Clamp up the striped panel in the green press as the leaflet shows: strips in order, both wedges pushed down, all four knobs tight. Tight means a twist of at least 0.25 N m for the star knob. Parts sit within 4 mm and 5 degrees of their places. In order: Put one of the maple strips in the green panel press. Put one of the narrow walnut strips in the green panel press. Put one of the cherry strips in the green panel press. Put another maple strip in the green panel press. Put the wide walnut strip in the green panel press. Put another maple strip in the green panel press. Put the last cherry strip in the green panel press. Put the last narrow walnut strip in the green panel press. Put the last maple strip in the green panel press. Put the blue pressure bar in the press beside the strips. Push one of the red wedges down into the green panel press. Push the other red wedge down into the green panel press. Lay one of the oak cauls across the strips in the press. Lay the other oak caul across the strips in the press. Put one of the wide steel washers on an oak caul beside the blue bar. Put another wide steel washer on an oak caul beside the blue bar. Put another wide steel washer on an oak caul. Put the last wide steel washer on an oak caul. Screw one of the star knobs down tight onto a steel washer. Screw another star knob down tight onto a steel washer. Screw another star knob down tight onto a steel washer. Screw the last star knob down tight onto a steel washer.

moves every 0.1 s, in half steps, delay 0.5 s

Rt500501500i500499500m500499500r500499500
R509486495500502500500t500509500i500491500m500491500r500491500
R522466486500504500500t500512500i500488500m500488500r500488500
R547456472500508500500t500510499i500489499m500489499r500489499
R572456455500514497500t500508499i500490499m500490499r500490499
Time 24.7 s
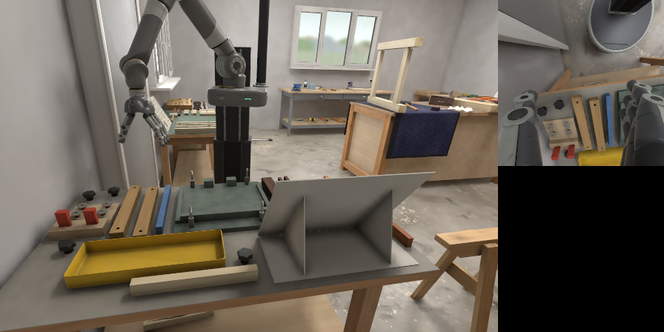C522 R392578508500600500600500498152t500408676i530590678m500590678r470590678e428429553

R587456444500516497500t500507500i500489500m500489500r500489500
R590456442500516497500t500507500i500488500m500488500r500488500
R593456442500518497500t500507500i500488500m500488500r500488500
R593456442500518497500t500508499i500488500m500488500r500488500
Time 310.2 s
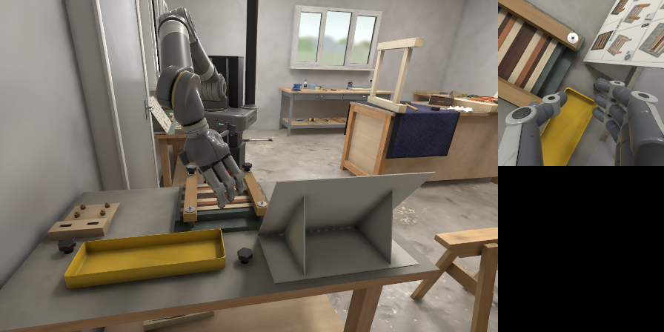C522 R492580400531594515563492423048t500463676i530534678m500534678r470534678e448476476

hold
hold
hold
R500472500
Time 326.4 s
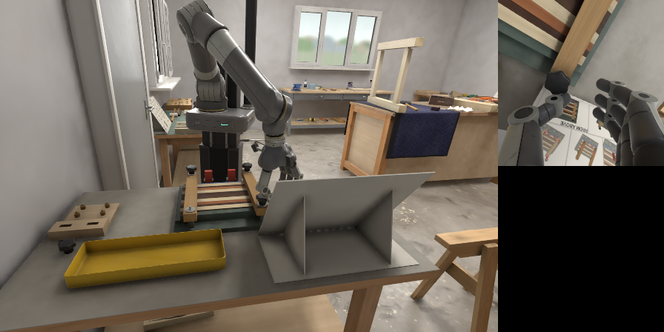C522 R525597428513599510575484564044t500468675i530535678m500536678r470535678e456471477

R540500542500492500500t500503500
R554500524500490500500
R558500496500490500500t500505499
R553500469500490500500t500504499
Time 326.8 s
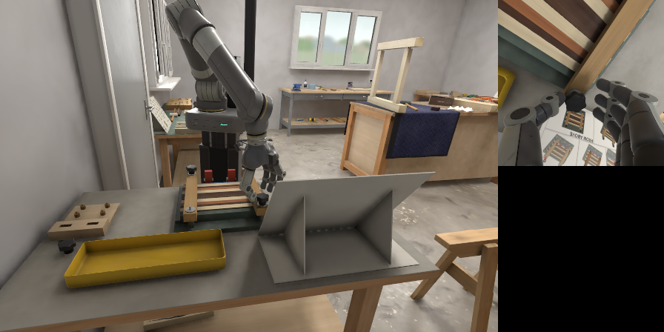C522 R514597437512599511571484568054t500459676i530535678m500536678r470535678e450466482

R526502448500490500500
R501502438500490500500t500499500
R475500439501490499500
R452502446501490499500t500495501
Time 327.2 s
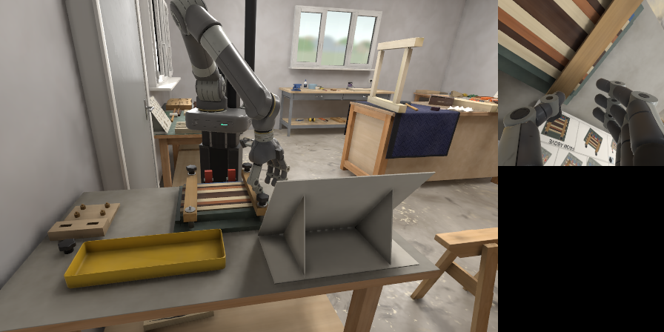C522 R525597445511599512566484573050t500463676i530535678m500536678r470535678e456466481

R434502471499492499500t500493502
R429502496497492500500t500492502
R451504508493496507500t500493501
R483506505485500510500t500497500
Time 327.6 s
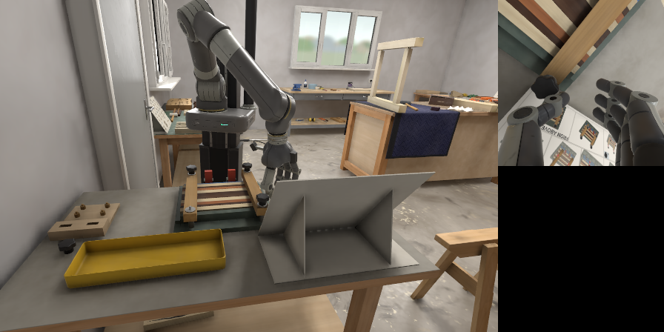C522 R528597435510599513561484578045t500468675i530535678m500536678r470535678e458473476

R503504500485500510500t500501500
R501504499491500508500
R497502500496502504500
R496500498497500503500
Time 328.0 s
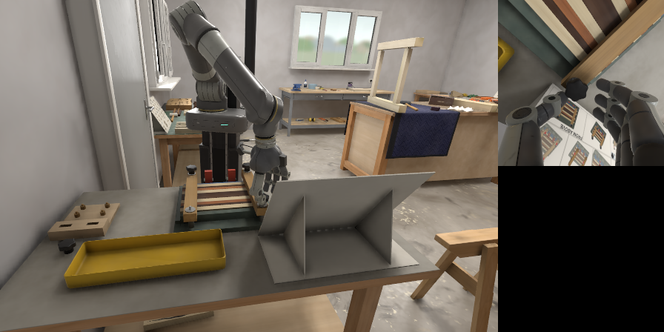C522 R516598430509599512556485582051t500461676i530535678m500536678r470535678e452471478

hold
hold
R500500500
hold
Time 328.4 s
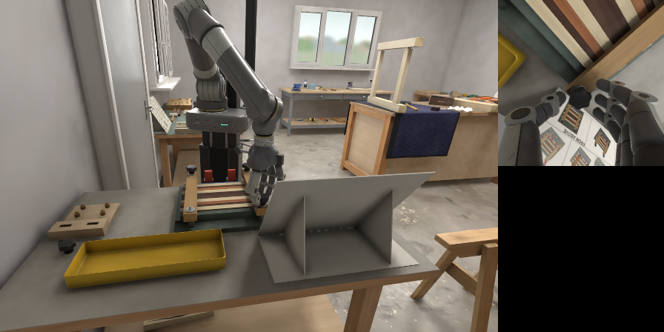C522 R515599430503600503556496582051t500461676i530535678m500536678r470535678e456468480

R500500500500504500500t500505500i500495500m500495500r500497501
R500500500500520500500t500513500i500487500m500488500r500489501
R500498500500532500500t500513500i500487500m500488500r500489501
R500498500500524500500t500505500i500499500m500498500r500497500
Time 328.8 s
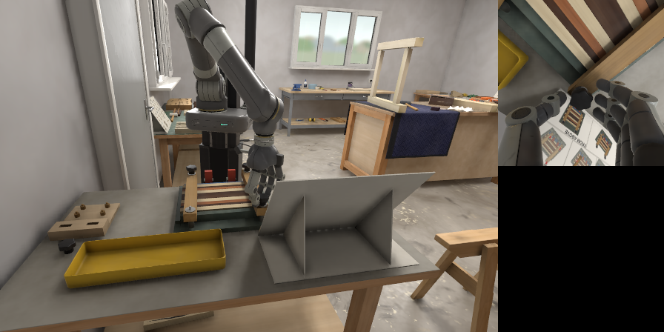C522 R515599430502600503556497583051t500461676i530535678m500536678r470535678e457468480

R500500500t500505497i500500498m500497498r500500498
Rt500515493i500496497m500491496r500496497
Rt500524489i500489496m500486495r500490496
Rt500522491m500486496
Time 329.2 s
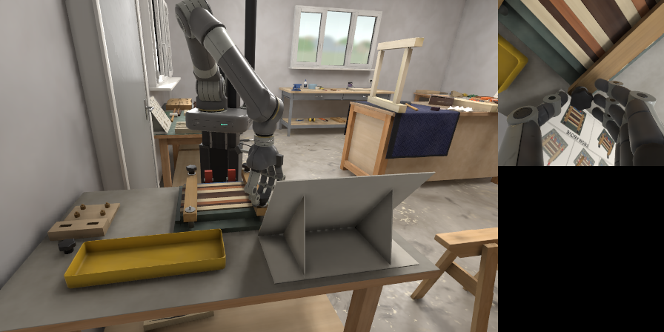C522 R515599430502600502567497574035t500470677i530525679m500528679r470527679e458467481

R503496503500506500500t500523491i500492498m500482495r500492498
R503496503500534500500t500522492i500495499m500480495r500495499
R503496503500562500500i500496500r500496500
R504496504500574500500t500522492m500479495e515486511
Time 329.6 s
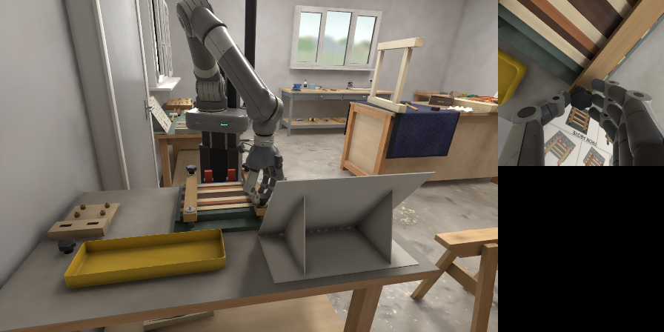C522 R515599429502600502570497572033t500473675i530520676m500529678r470522676e458467481

R504496504499572501500t500522491i500498500m500477494r500498500
R505498503499546501500t500523491r500498500
hold
R504498502500504500500
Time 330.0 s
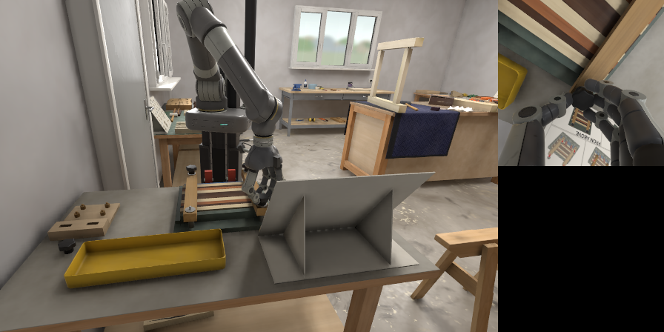C522 R515599429503600502581496558032t500475674i530513674m500530678r470514674e459466481

hold
R506498500500508500500t500521492
R507498502500536500500t500520492m500478494r500501500
R505498503500560503500
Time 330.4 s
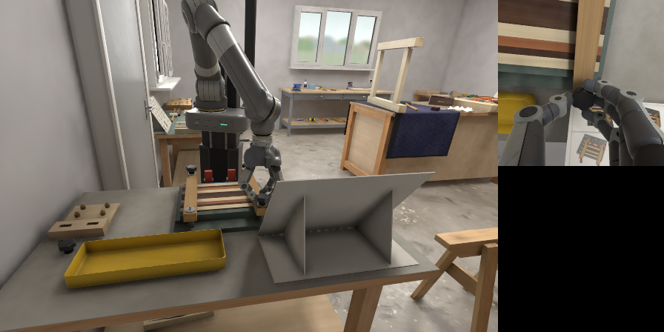C522 R514599430503600501598496521032t500475675i530511674m500530678r470512674e462464483

R506498500500544503500t500520493
R506498500t500519493i500501500
hold
R504498502500504500500
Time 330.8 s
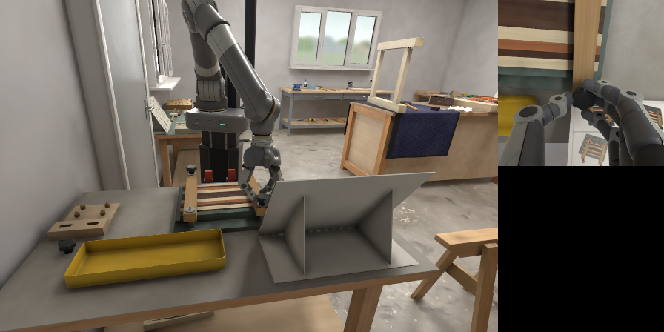C522 R514599430504600501599496515032t500475675i530511674m500530679r470512674e462464483

Rt500515495m500484496
Rt500505499m500494499
Rt500499500m500501500r500501500
Rt500498500i500502500m500502500r500502500
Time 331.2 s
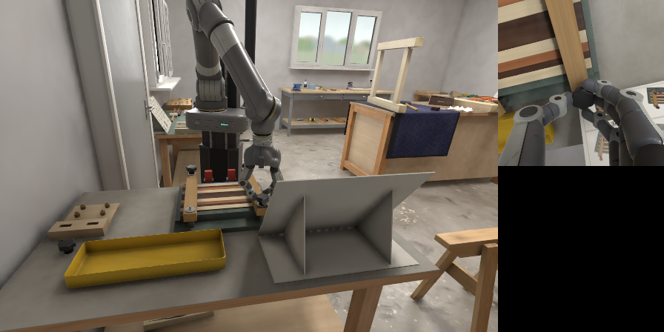C522 R514599430503600500600497492032t500475675i530511674m500530679r470513674e464463484

Rt500497499i500504500m500503499r500504500
Rt500497499i500505500m500504499r500505500
Rt500491500i500516503m500507500r500516503
Rt500490500i500517503m500503500r500516503
Rt500494500i500514503m500499500r500513503
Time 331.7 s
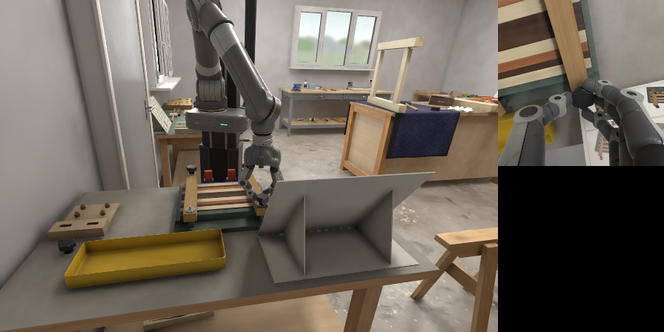C522 R515599430503600500600497491037t500472676i530512674m500532679r470513674e465463484

Rt500498500i500508501r500507501
R500496500i500504501
R500474500
R497454500
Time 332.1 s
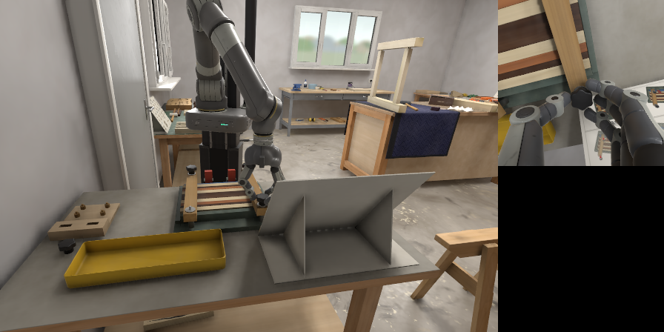C522 R515599430503600500599497490049t500465676i530526676m500537678r470527677e465463485

R483452496500506500500i500501500r500501500
R462464491500512500500
R433486482500520500500
R406506476500528500500
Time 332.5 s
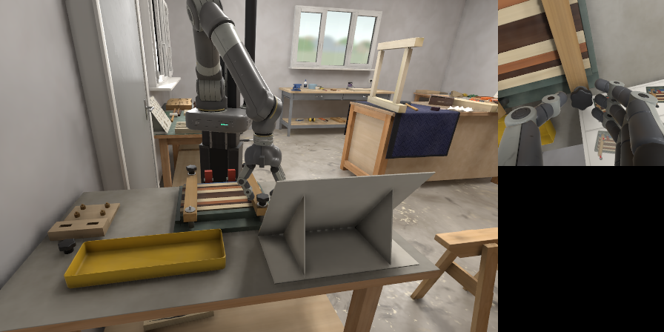C522 R515596430503600500599497490050t500463676i530534678m500535678r470534678e464461486

R391516471500534500500
R387516469500536500500
R388516471500534500500
R388516471500534500500
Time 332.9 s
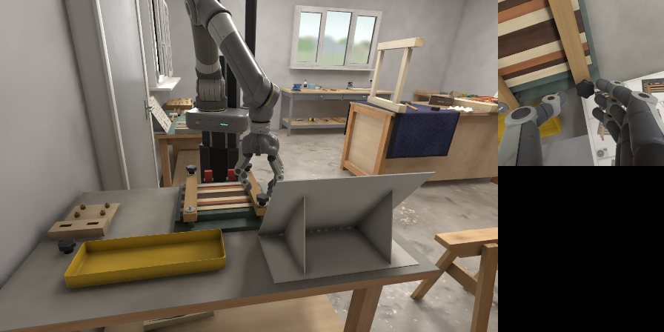C522 R509589428503600499599497484050t500463676i530534678m500535678r470534678e460457490

R387516472500536500500
R386516471501536501500
R387516469500534500500
R388514471500534500500
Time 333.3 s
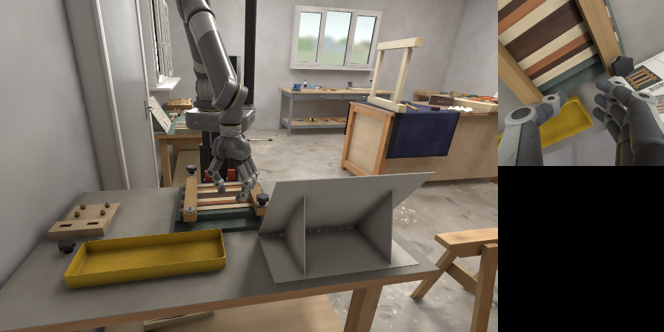C522 R482592421503600499590497456049t500463676i530534678m500535678r470534678e450457490

R387514472500534500500
R387514469499534501500
R387516469500536503500
R388516471499536501500
